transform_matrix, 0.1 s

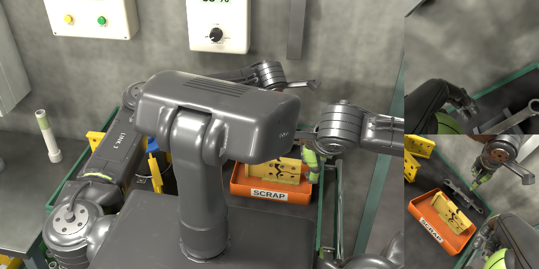R 358 -121 1142, 1 1 -100, 97 26 1, 14, tips 17 26 107, 18 68 108, 6 43 74, -10 41 66, -21 39 59. L 636 -13 1057, 0 -1 -100, -99 -17 1, 27, tips 15 -26 124, 24 -68 125, 6 -68 125, -10 -40 66, -22 -39 60. Base. Camera -322 -123 1762, 75 25 -62, 27 -96 -6
right matrix: -0.257 0.966 0.006 0.358 0.966 0.257 0.005 -0.121 0.003 0.007 -1.000 1.142; gripper: 0.014; thumb: 0.017 0.026 0.107; index: 0.018 0.068 0.108; middle: 0.006 0.043 0.074; ring: -0.010 0.041 0.066; little: -0.021 0.039 0.059
left matrix: 0.170 -0.985 -0.004 0.636 -0.985 -0.170 -0.015 -0.013 0.014 0.006 -1.000 1.057; gripper: 0.027; thumb: 0.015 -0.026 0.124; index: 0.024 -0.068 0.125; middle: 0.006 -0.068 0.125; ring: -0.010 -0.040 0.066; little: -0.022 -0.039 0.060
base: 0.000 0.000 0.000

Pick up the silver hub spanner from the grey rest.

right matrix: -0.257 0.966 0.007 0.357 0.966 0.257 0.005 -0.121 0.003 0.008 -1.000 1.142; middle: 0.007 0.043 0.074; ring: -0.010 0.040 0.066; little: -0.021 0.040 0.059
left matrix: 0.163 -0.987 0.003 0.640 -0.986 -0.163 -0.038 -0.014 0.038 0.003 -0.999 1.032; index: 0.024 -0.068 0.126
